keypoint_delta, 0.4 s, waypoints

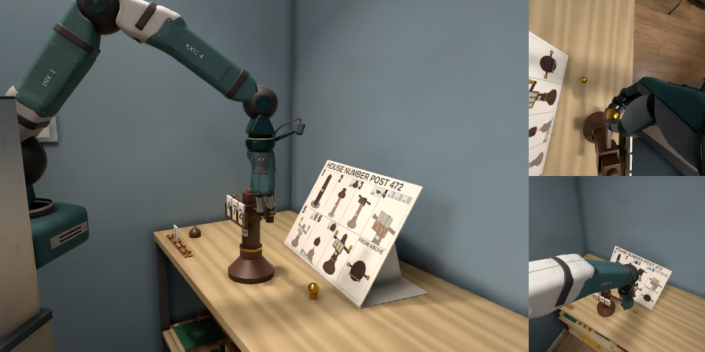R 11 244 892, 11 80 59, -15 60 -79, 18, tips 15 31 124, 25 63 125, 5 65 125. Base. Camera 1278, 0 19 98, 100 0 0

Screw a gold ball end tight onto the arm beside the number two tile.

R478500508548509472541492499t502522491i497489497m500489495 B500500500
